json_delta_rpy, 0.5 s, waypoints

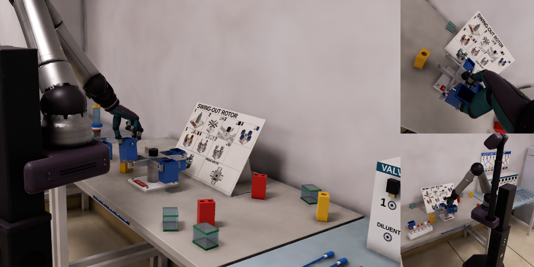R 419 157 181, -2 -12 -99, 97 -24 1, 36, tips 16 23 124, 24 74 125, 6 74 125, -10 43 56, -22 42 51. Base. Camera -640 -1048 589, 75 62 -23, 64 -77 3

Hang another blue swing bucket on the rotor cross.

{"arm": {"position": {"x": -1.8, "y": -6.4, "z": -31.8}, "rotation": {"roll": 6.8, "pitch": -1.6, "yaw": -0.1}, "grip": 0.22, "thumb": {"thumb_x": 2.2, "thumb_y": 30.8, "thumb_z": -10.8}, "index": {"index_x": -1.5, "index_y": -15.8, "index_z": -3.9}, "middle": {"middle_x": -0.4, "middle_y": -15.0, "middle_z": -5.0}, "ring": {"ring_x": -0.6, "ring_y": -0.5, "ring_z": 0.3}, "little": {"little_x": 0.5, "little_y": -0.5, "little_z": 0.7}}, "base": {"forward": 0.0, "left": 0.1, "turn_left": 0.0}}
